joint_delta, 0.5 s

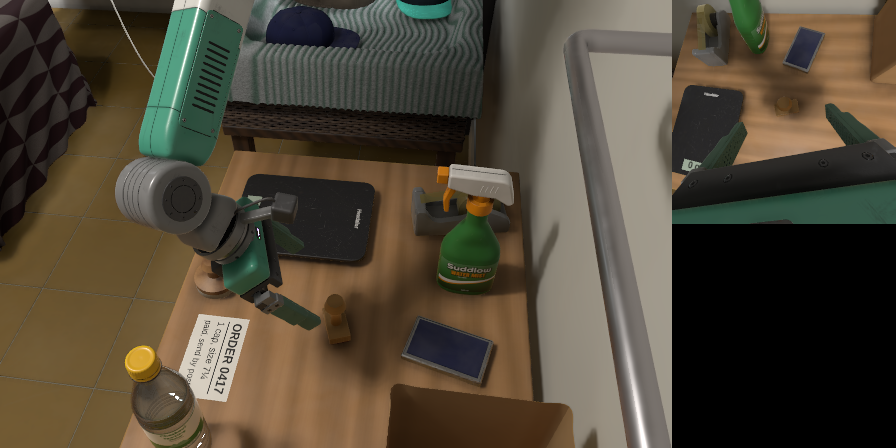R joints -14 70 133 96 -30 -74 45, 426 -168 927, 53 20 -83, 36 -93 0, 110. Torso joints 406. Camera 564 -611 1549, -13 65 -75, 99 16 -3

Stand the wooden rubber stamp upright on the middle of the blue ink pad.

R498501498503497499500500 T482
